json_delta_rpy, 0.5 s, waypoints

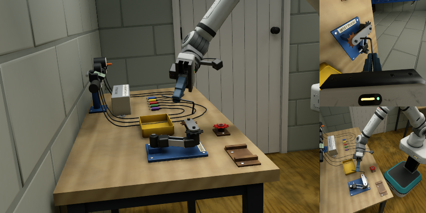R 722 -22 139, 59 59 -55, 24 53 82, 3. Camera 1099 828 352, -35 -91 -25, -93 37 -7

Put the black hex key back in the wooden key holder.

{"arm": {"position": {"x": -43.9, "y": 72.5, "z": 0.6}, "rotation": {"roll": -40.5, "pitch": -6.9, "yaw": 22.1}, "grip": 0.00}}
